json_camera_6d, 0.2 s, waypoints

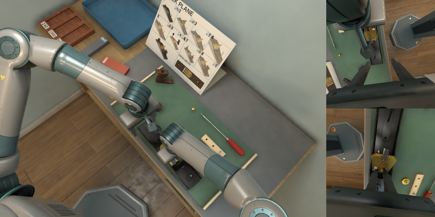R 53 212 960, 8 47 88, 77 -59 25, 19. L -77 68 891, 0 40 92, -77 59 -25, 80. Base. Camera 1012, 0 -40 -92
{"right": {"position": [0.053, 0.212, 0.960], "rotation": [-0.633, -0.657, 0.409, 0.770, -0.588, 0.248], "gripper": 0.019}, "left": {"position": [-0.077, 0.068, 0.891], "rotation": [0.638, 0.706, -0.308, -0.770, 0.585, -0.254], "gripper": 0.080}, "base": [0.000, 0.000, 0.000]}

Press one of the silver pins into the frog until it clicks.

{"right": {"position": [0.056, 0.214, 0.956], "rotation": [-0.636, -0.682, 0.360, 0.770, -0.588, 0.248], "gripper": 0.023}, "left": {"position": [-0.077, 0.068, 0.891], "rotation": [0.638, 0.706, -0.307, -0.770, 0.585, -0.254], "gripper": 0.080}, "base": [0.000, 0.000, 0.000]}
